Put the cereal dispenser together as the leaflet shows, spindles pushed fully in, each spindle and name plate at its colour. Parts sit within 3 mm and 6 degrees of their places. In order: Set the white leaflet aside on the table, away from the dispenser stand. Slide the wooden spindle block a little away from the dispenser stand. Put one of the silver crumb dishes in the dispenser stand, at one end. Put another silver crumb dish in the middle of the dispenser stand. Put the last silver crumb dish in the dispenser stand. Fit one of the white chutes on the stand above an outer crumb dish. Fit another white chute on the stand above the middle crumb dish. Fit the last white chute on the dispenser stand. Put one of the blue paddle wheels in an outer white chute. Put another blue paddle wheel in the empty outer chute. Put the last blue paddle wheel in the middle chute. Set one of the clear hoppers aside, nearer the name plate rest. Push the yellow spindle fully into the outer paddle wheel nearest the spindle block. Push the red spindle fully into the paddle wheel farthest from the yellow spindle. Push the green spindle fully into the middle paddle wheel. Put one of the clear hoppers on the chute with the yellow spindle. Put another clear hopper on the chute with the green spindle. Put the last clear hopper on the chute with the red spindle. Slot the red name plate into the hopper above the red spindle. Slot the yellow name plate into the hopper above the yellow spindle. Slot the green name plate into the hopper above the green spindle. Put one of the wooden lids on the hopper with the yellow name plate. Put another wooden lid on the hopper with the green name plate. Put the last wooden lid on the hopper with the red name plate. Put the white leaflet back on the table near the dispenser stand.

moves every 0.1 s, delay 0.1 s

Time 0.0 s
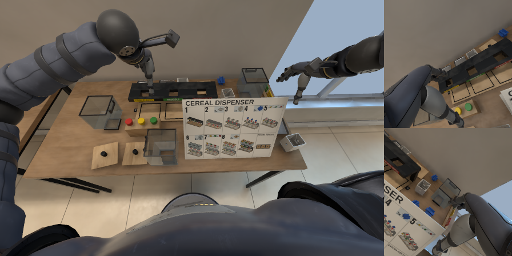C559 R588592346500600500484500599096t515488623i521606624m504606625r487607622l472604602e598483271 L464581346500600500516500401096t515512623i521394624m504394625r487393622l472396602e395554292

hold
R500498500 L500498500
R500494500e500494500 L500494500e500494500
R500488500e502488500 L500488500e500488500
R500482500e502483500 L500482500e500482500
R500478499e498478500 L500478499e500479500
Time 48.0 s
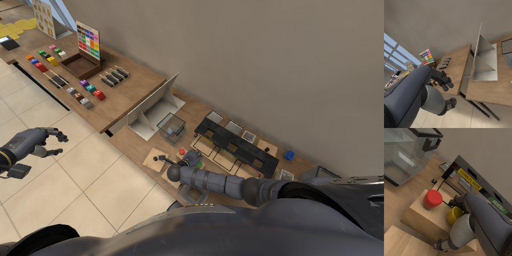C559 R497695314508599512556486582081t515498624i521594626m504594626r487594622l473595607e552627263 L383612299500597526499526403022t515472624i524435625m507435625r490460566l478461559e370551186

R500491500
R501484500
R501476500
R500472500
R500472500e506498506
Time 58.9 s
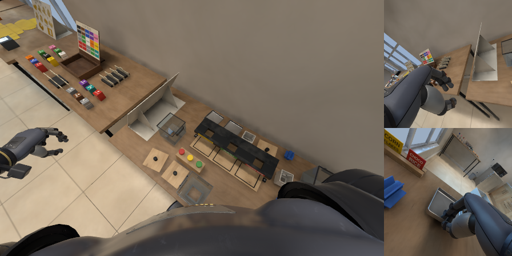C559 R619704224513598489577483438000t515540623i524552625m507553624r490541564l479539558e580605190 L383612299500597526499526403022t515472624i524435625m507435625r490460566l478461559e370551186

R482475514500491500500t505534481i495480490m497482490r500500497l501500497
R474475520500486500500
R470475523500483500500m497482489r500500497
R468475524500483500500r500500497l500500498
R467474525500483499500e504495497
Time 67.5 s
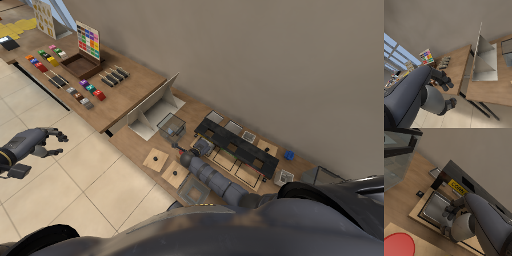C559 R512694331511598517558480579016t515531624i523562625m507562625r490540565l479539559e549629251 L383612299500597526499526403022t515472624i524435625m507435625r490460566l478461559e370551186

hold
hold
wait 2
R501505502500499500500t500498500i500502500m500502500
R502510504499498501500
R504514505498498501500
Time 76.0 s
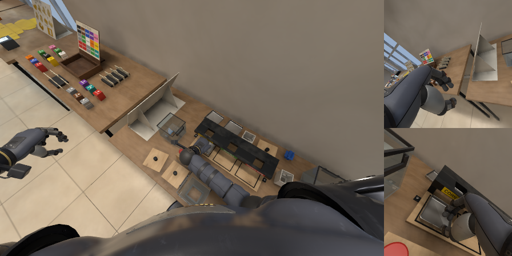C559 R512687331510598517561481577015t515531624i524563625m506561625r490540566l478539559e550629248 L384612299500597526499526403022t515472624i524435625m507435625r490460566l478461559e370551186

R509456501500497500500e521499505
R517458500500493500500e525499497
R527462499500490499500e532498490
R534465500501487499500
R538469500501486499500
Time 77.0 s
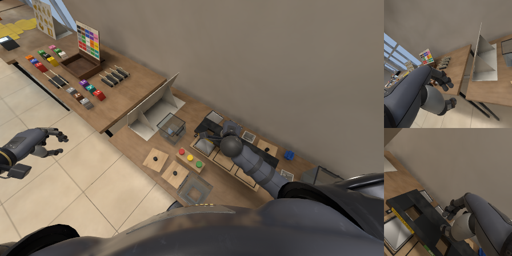C559 R542646332504597522524477594016t515531624i524563625m507562625r490540566l478539559e600616246 L383612299500597526499526403022t515472624i524435625m507435625r490460566l478461559e370551186

R539470500500486500500
R539470500500485499500
R538471500501486499500
R533474500501488500500
R527477500501489500500
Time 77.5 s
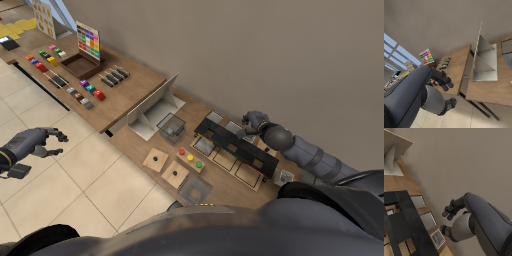C559 R563630332499597524498476597016t515531624i524563626m507562625r490540566l478539559e629582243 L383612299500597526499526403022t515472624i524435625m507435625r490460566l478461559e370551186

R524479501501490500500e515461483
R527478501500489500500e504483470
R532476501501489500500e499492465
R531477501502490499500e498495470
R526480500501491499500e497498479
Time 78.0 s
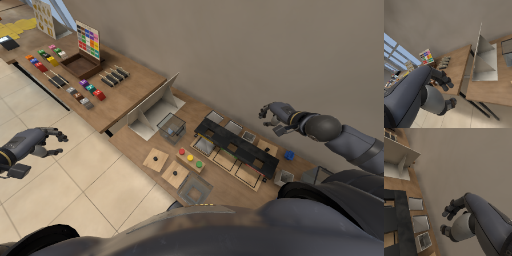C559 R578617332493597524478475594016t515531624i524563625m507562625r490540566l478539559e632570230 L383612299500597526499526403022t515472624i524435625m507435625r490460566l478461559e370551186

R519485501500493500500e498500487
R513490501500495500500e498502492
R506495500e499501496
R502498500
hold
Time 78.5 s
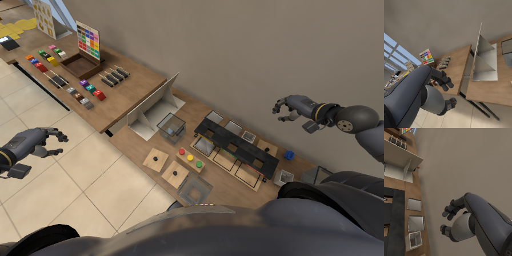C559 R586612332491597524469474591016t515531624i524563626m507562625r490540566l478539559e631570226 L383612299500597526499526403022t515472624i524435625m507435625r490460566l478461559e370551186

hold
hold
B500500497
B500500491
B500500484
B500500479
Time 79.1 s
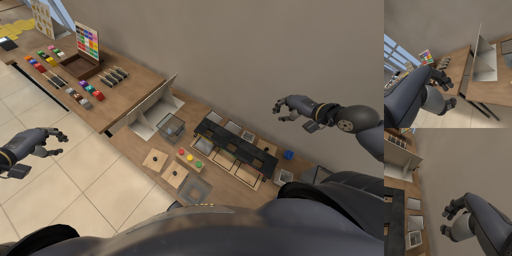C559 R586611332491597524469475591016t515531624i524563625m507562625r490540566l478539559e631570226 L383612299500597526499526403022t515472624i524435625m507435625r490460566l478461559e370551186

R501500500 B500500475
L501500501 B500500470
R501500499 B500500464
B500500459
B500500455
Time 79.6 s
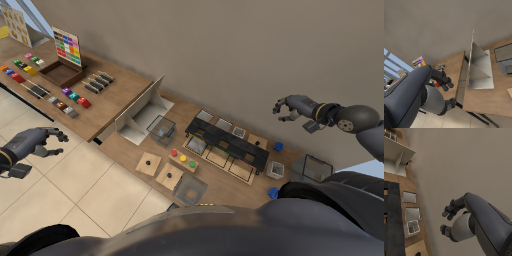C559 R586611332491597524469475591016t515531624i524563626m507562625r490540566l478539559e631570223 L384612299500597526499526403022t515472624i524435625m507435625r490460566l478461559e369551189

B500500451
B500500447
B500500442
B500500438
B500500435
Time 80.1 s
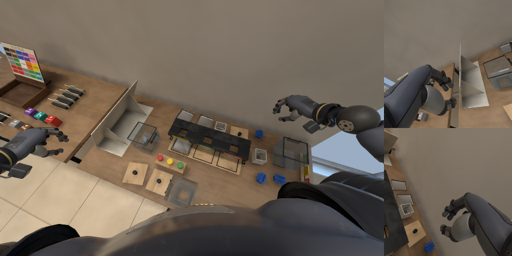C559 R586611332491597524469475591016t515531624i524563625m507562625r490540566l478539559e631570222 L384612299500597526499526403022t515472624i524435625m507435625r490460566l478461559e369551190

B500500432
R501500500 L501500501 B500500429
B500500426
B500500423
R500500499 B500500421
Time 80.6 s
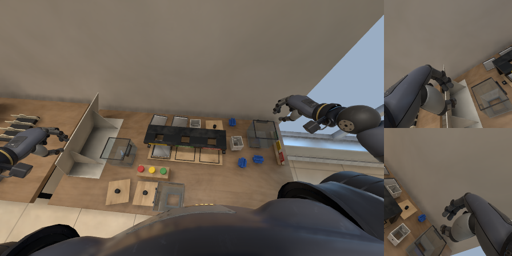C559 R586611332491597524469475591016t515531624i524563626m507562625r490540566l478539559e631570225 L384612299500597526499526403022t515472624i524435625m507435625r490460566l478461559e369551187

B500500419
B500500418
B500500416
B500500415
B500500415
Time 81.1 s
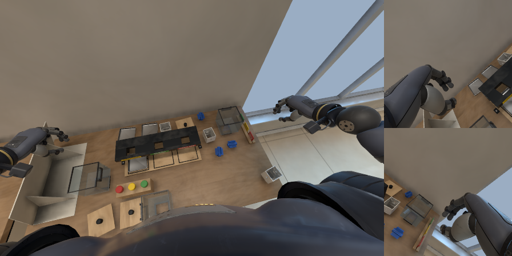C559 R586612332491597524469475591016t515531624i524563626m507562625r490540566l478539559e631570225 L384612299500597526499526403022t515472624i524435625m507435625r490460566l478461559e369551187

B500500415
B500500415
B500500416
B500500417
B500500418
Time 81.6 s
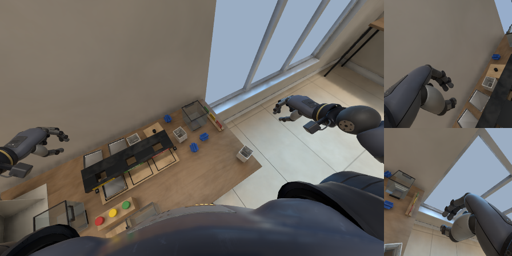C559 R586612332491597524469474591016t515531624i524563625m507562625r490540566l478539559e631570225 L384612299500597526499526403022t515472624i524435625m507435625r490460566l478461559e369551187

B500500419
B500500421
B500500424
B500500426
B500500429
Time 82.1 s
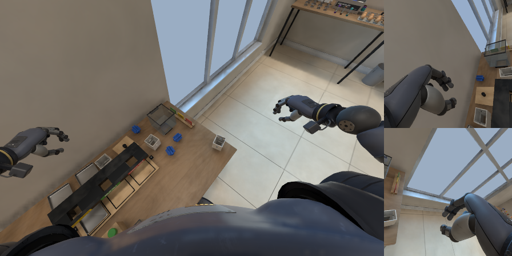C559 R586612332491597524469474591016t515531624i524563625m507562625r490540566l478539559e631570221 L384612299500597526499526403022t515472624i524435625m507435625r490460566l478461559e369551191

B500500432
B500500436
B500500440
L499499499 B500500444
B500500447
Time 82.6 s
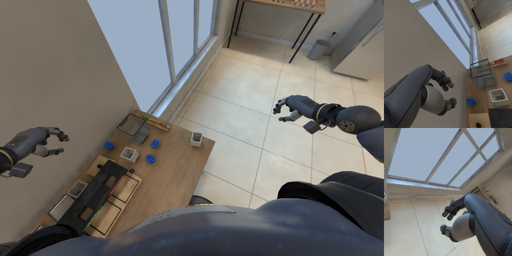C559 R586612332491597524469474591016t515531624i524563625m507562625r490540566l478539559e631570222 L384612299500597526499526403022t515472624i524435625m507435625r490460566l478461559e369551190

B500500452
R499500501 B500500456
B500500461
B500500466
B500500471
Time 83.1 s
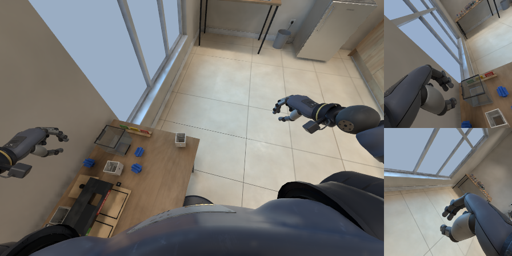C559 R586612332491597524469474591016t515531624i524563625m507562625r490540566l478539559e631570226 L384612299500597526499526403022t515472624i524435625m507435625r490460566l478461559e369551187

L500500499 B500500476
B500500482
R499500500 L499500499 B500500487
B500500492
B499500497
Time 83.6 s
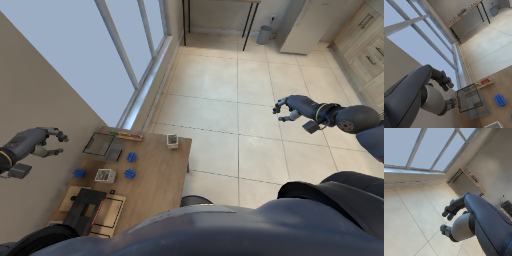C559 R586612332491597524469474591016t515531624i524563625m507562625r490540566l478539559e631570226 L383612299500597526499526403022t515472624i524435625m507435625r490460566l478461559e370551187

B492500500
B479500501
B465500501
B454500501
B446500500
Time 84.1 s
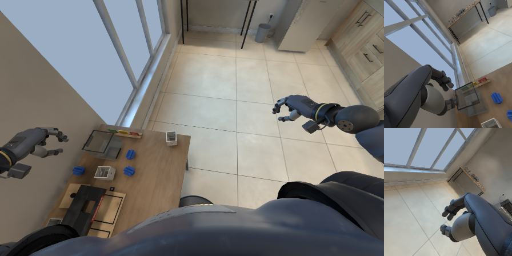C559 R586612331491597523468475592016t515531624i524563626m507562625r490540566l478539559e632569223 L384612298500597525499525403022t515472624i524435625m507435625r490460566l478461559e370551184

R501498496501500500500 B441500500
B440500501
B443500501
B449500501
B457500500
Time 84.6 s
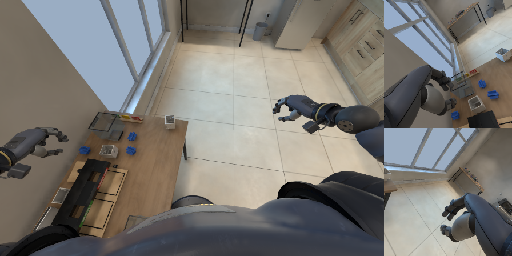C559 R586611332491597525469474591016t515531624i524563625m507562625r490540566l478539559e631570226 L383612299500596526499526404022t515472624i524435625m507435625r490460566l478461559e370551187

B469500500
B483500500
B495500502
B500500509
B501500521
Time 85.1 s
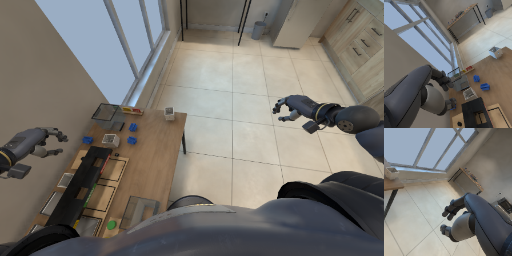C559 R586611332491596525469474591016t515531624i524563626m507562625r490540566l478539559e631570227 L383611299500596527499527404022t515472624i524435625m507435625r490460566l478461559e369551188

R499500500 B501500533
R499498497 L499499495 B500500543
B499500552
R499500500 B500500560
B500500567
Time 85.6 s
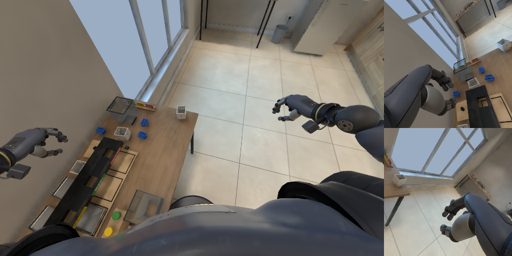C559 R586611332491597524469474591016t515531624i524563625m507562625r490540566l478539559e631570226 L383612298500597526499526403022t515472624i524435625m507435625r490460566l478461559e370551187

L500501501 B500500572
B500500575
R499499499 B500500576
B500500577
R500500499500499500500 B500500575
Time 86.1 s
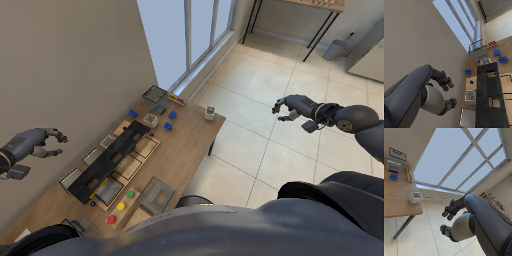C559 R585612332491597524468474591016t515531624i524563626m507562625r490540566l478539559e631570226 L383612298500597526499526403022t515472624i524435625m507435625r490460566l478461559e370551186

R501500500 B500500571
B500500566
B500500560
B500500551
B500500541
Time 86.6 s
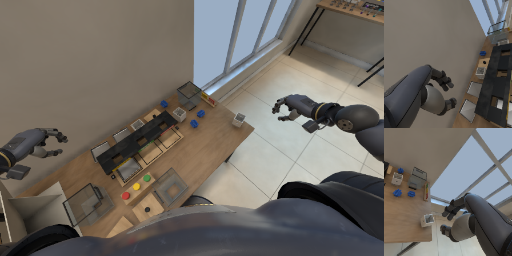C559 R585611332491597524468474591016t515531624i524563626m507562625r490540566l478539559e631570226 L383612298500597526499526403022t515472624i524435625m507435625r490460566l478461559e370551186

L501500501 B500500531
R501500500 B500500521
L501499501 B500500510
R502500499500501500500 L501499501
hold
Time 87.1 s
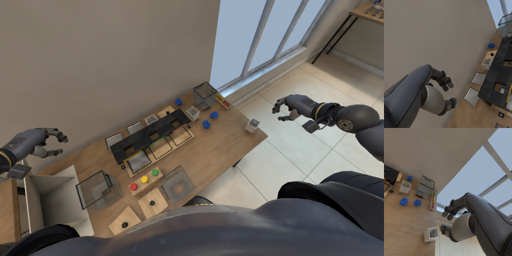C559 R586611332491597524468474591016t515531624i524563625m507562625r490540566l478539559e631570226 L383612298500597526499526403022t515472624i524435625m507435625r490460566l478461559e370551186

hold
hold
hold
R500502500 L500502500
R500507500e500507500 L500507500e500507500
R500513500e500514500 L500513500e500514500
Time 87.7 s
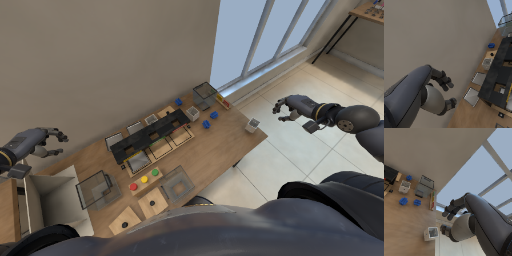C559 R586612332491597524468474591016t515531624i524563626m507562625r490540566l478539559e631570226 L384612298500597526499526403022t515472624i524435625m507435625r490460566l478461559e370551186

R500517500e500519500 L500518500e500519500
R500521500e500520500 L500521500e500520500
R500526500e500521500 L500526500e499521501
R500524500e500521500 L500524500e500521501
R500520500e500521500 L500520500e500521500
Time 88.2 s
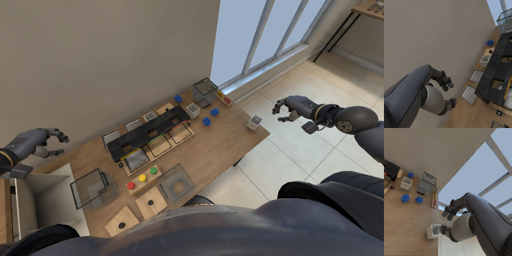C559 R586613332492597524468474591016t515531624i524563626m507562625r490540566l478539559e631570226 L384613299500597526499526403022t515472624i524435625m507435625r490460566l478461559e369551187

R500521500e500521500 L500521500e500521500
R500522500e500521500 L500522499e500521500
R500521500e500521500 L500521500e500521500
R500521500e500521500 L500521500e500521500
R500520500e500521500 L500521500e500521500
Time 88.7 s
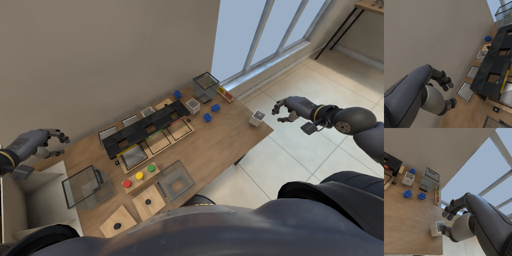C559 R586613332491597524468474591016t515531624i524563626m507562625r490540566l478539559e631571226 L384614299500597526499526403022t515472624i524435625m507435625r490460566l478461559e369552187

R500520500e500521500 L500520500e500521500
R500520500e500521500 L500519500e500521500
R500521500e500521500 L500520500e500521500
R500521500e500521500 L500521500e500521500
R500520500e500521500 L500520500e500521500
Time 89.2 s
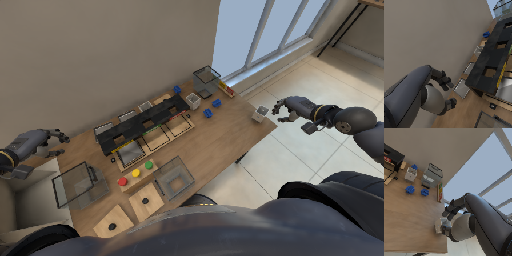C559 R586613332491597524468474591016t515531624i524563625m507562625r490540566l478539559e631570226 L384613299500597526499526403022t515472624i524435625m507435625r490460566l478461559e369551187

R500519500e500521500 L500520500e500521500
R500519500e500521500 L500520500e500521500
R500517500e500520500 L500517500e501520499
R500512500e500516500 L500511500e501517498
R500506500e500509500 L500506500
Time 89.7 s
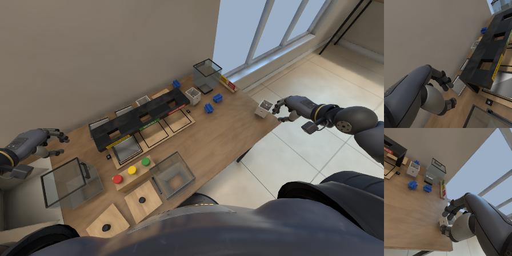C559 R586612332491597524468474591016t515531624i524563625m507562625r490540566l478539559e631571226 L383612299500597526499526403022t515472624i524435625m507435625r490460566l478461559e370552186

hold
hold
L500501502499501502500i499500500
L499502504497501503500t500495499i499503499m499502499r500500499
L498504506495502505500t500501500i499500500m499500500r500500501
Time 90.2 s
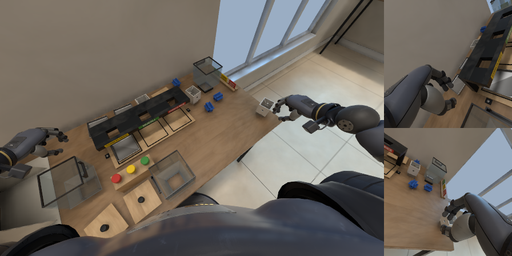C559 R586611332491597524468474591016t515531624i524563626m507562625r490540566l478539559e631570226 L383612299499597526498526403022t515472624i524435625m507435625r490460566l478461559e369551187

L497506508493503507500t500495499i500502499m500502499r500500499
L496507511491504510500t501491498i500504499m500504499r500500497l501500498
L495508513490505511500t501486496i499507498m500507498r500500497
L495509515490507511500r500500497l501499497
L494511515489508510500t499508503i500496502m500497502r500500502l500500502
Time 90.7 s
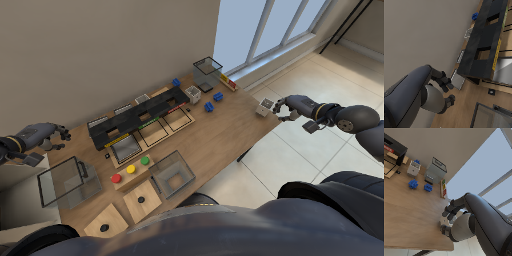C559 R586612332492597524468474591016t515531624i524563625m507562625r490540566l478539559e631570226 L381615303486598512489511401008t516462622i523440624m506439624r490460563l479461558e364550199

L494511516489509509500t499512504i501494502r500500502l500500502
L493511517489511508500
L492511517490512506500r500500502l500500501
L492511517491513504500t500502500m500499500
L492512517492514501500
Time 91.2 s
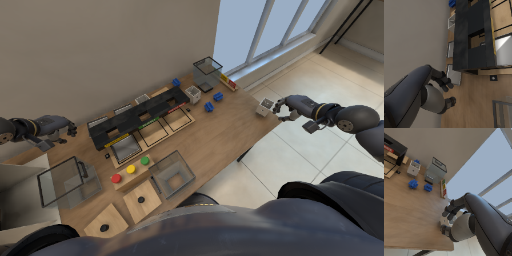C559 R586612332492597524468474591016t515531624i524563626m507562625r490540566l478539559e631570226 L377621312471596496470487405018t515470625i523436625m506436626r490460565l479461559e360548218

L492512517493515499500
L491512517495516498500
L491512516497516496500
L491514515499515494500
L490515515501515493500
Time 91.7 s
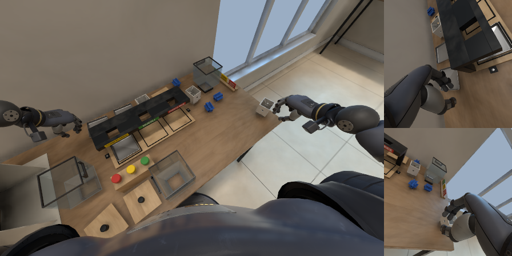C559 R586612332491597524468474591016t515531624i524563626m507562625r490540566l478539559e631570226 L372629322472596494442478422020t515471624i524436625m506436625r490460566l479461559e361549235

L490519514503515492500
L491521514504514491500
L491522513505513491500
L492522513507512491500
L492522512509511491500
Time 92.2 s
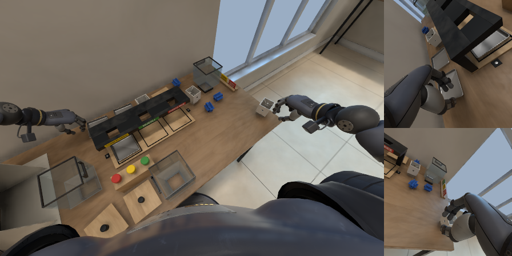C559 R586612332491597524468474591016t515531624i524563626m507562625r490540566l478539559e631570226 L367639329486599504423492437020t515471624i524436625m506436625r490460566l479461559e363556244

L492520511510509491500
L493517509509507492500
L495513507507505494500
L496509505505504496500e509519510
L497506503504503498500e507515506
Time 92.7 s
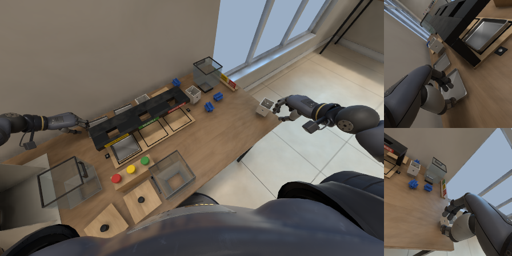C559 R586612332492597524468474591016t515531624i524563625m507562625r490540566l478539559e631570226 L365649336504598520414514450020t515471624i524436625m506436625r490460566l479461559e368569254

L499504501
hold
hold
hold
L499504499
L499509499500499500500
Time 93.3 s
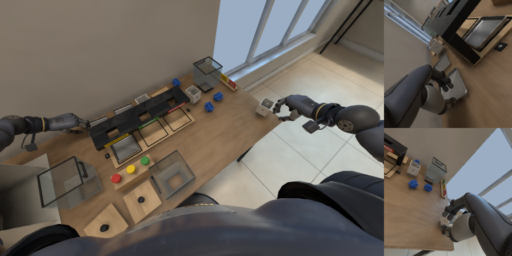C559 R586612332491597524468474591016t515531624i524563625m507562625r490540566l478539559e631570226 L364650337506597524413517453020t515471624i524436625m506436625r490460566l479461559e370572255

L500512500e505511502
L500513500499499500500e507514503
L500514499
L500513499
L500510500
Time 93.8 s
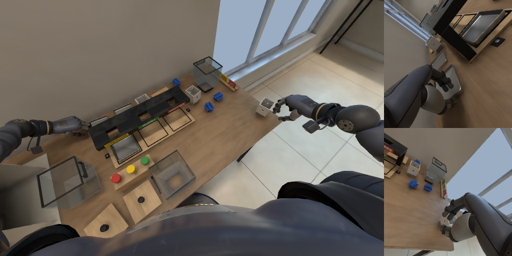C559 R586611332491597524468474591016t515531624i524563626m507562625r490540566l478539559e631570226 L363657336506597523414517452020t515471624i524436625m506436625r490460566l479461559e373578257

L500507500
hold
hold
Lt500496500i500504500m500505500
Lt500495500
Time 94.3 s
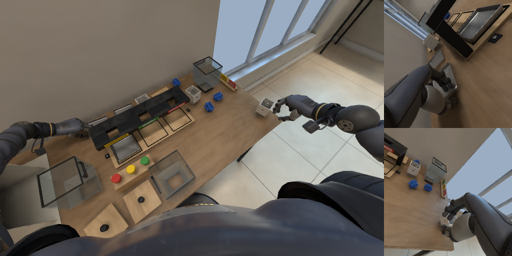C559 R586611332491597524468474591016t515531624i524563626m507562625r490540566l478539559e631570226 L364660336506597523414517452020t515471624i524436625m506436625r490460566l479461559e375580259

Li500504500m500505500
Lt500495500i500505500m500506500
Lt500496500m500505500
Lt500496500i500505500m500506500
Lt500496500i500506500m500506500
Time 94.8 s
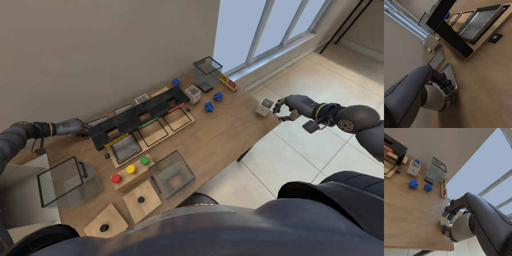C559 R586611332491597524468474591016t515531624i524563625m507562625r490540566l478539559e631570226 L364660336506597523414517452005t515464624i524443626m506444626r490460566l479461559e375580259

Lt500496500i500506500m500501499
L499500500t500499500i500503500m500502499
L499496500t501485494i498506497m499508495r500499498l500500499
L499489500t503471485i497512493m499516491r500500497l501500497
L500479500t505462478i496517491m498520488
